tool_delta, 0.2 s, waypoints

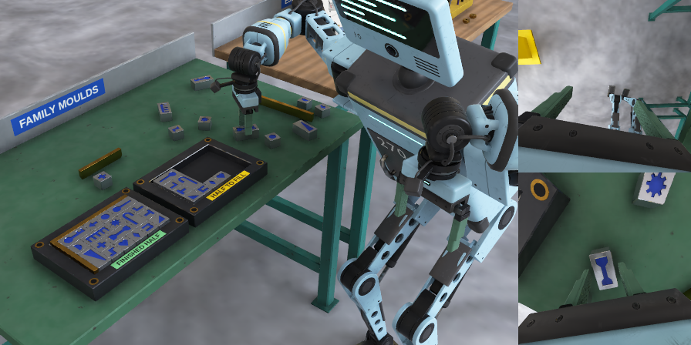R -41 958 1611, 0 100 0, -30 0 95, 48. L 296 721 866, 0 100 0, -60 0 80, 110. Base. Camera 997, 0 57 82, 100 0 0

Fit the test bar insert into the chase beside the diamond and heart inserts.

R499500502500500500452 L500500500 B500500500
